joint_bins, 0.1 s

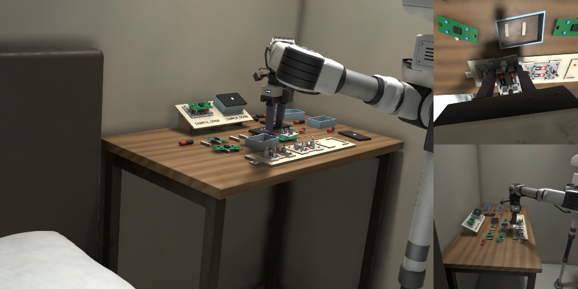R joints -70 102 84 120 76 89 -59, 648 63 87, -1 0 -100, 16 -99 0, 45. Torso joints 527. Base. Camera -402 1391 480, 67 -70 -27, -70 -71 9

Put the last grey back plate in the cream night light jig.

137 127 126 133 129 128 144 90 128 128 128 128
